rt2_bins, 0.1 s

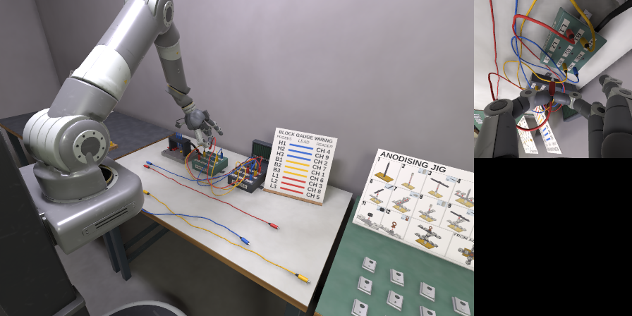R 649 160 166, 30 -36 -88, 87 48 10, 5, tips 0 -17 159, 30 94 177, 0 11 161, -30 95 177. Camera -100 -551 667, 70 52 -49, 61 -79 4

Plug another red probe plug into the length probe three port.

0 129 127 123 123 126 128 254 128 128 128 128 128 128 128 128 128 128 128 128
